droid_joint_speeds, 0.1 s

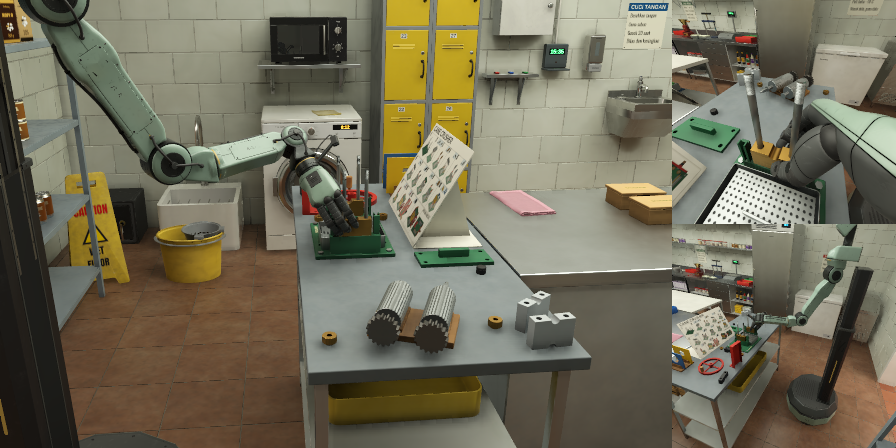R joints -29 23 74 -47 -90 127, 690 135 948, 54 0 -84, 0 -100 0, 23, tips 19 33 149, 27 75 150, 5 75 150, -17 75 145. Torso joints 773. Base. Camera 517 -1319 1460, 9 94 -33, 100 -9 0

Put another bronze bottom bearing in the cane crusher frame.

[-0.06, -0.16, 0.60, -0.02, -0.34, -0.28, 0.75, 0.000, -0.046, 0.008, 0.000, 0.041, 0.000, 0.000, 0.031, 0.000, 0.000, 0.041, -0.003, 0.000, 0.000, 0.000, 0.00]
